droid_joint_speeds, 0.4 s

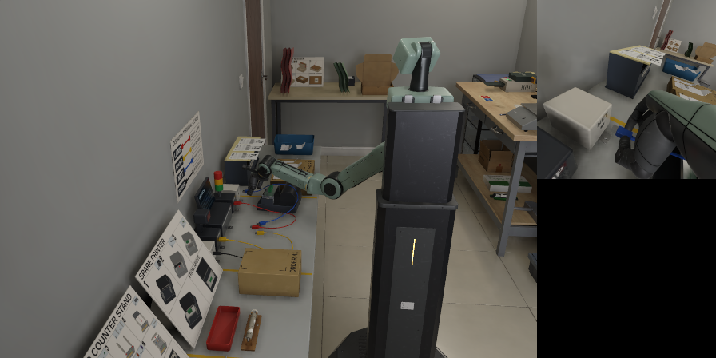R joints -65 43 59 -23 -65 69, 470 701 44, -3 38 -93, 99 11 1, 3, tips 24 39 129, 24 69 131, 8 54 75, -14 52 67. Torso joints 576. Base. Camera -1630 283 1059, 91 14 -40, 14 -99 -3

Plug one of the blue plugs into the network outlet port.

[-0.03, 0.13, -0.35, -0.09, 0.18, 0.15, 1.00, 0.000, 0.000, -0.002, 0.000, -0.002, -0.002, 0.000, 0.000, 0.000, 0.000, 0.000, 0.000, 0.000, 0.000, 0.000, 0.000]
